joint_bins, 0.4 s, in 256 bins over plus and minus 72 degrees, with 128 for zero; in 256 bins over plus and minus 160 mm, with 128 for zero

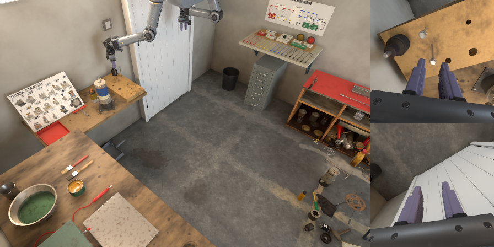R joints -30 8 -8 126 32 -95 -1, 250 -264 317, 0 0 -100, 34 94 0, 35. L joints 6 8 35 69 -14 -77 38, 393 500 192, 2 0 -100, -87 50 -2, 26. Torso joints 770. Base. Camera -1212 1425 1266, 45 -53 -72, -76 -65 1

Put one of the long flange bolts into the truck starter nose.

128 128 128 128 128 128 128 94 128 128 129 128 128 128 128 71 128 128 128 128
